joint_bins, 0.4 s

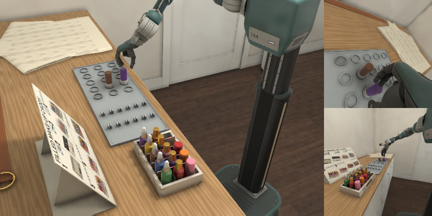R joints 94 95 -120 117 38 -73 104, 382 -490 135, -1 0 -100, 42 -91 0, 38, tips 15 21 124, 24 73 126, 6 74 126, -10 40 66, -22 39 60. Torso joints 819. Base. Camera 1141 661 913, -52 -61 -60, -77 64 2

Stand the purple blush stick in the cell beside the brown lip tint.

120 133 125 111 124 151 121 101 128 128 128 128 128 128 128 128 128 128 128 128 128 128 128 128 128 128 128
